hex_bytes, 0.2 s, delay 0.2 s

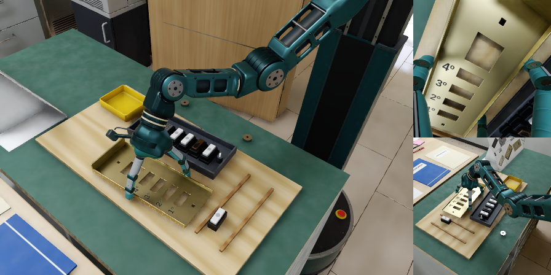R -105 711 592, 0 100 1, 55 -1 83, 148, tips 0 -92 149, 70 40 153, -72 42 152. Base. Camera 1591, 3 70 71, 100 -4 0

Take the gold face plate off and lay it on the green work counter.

7FD8008158008008000FE800800800800800800800800800800800800
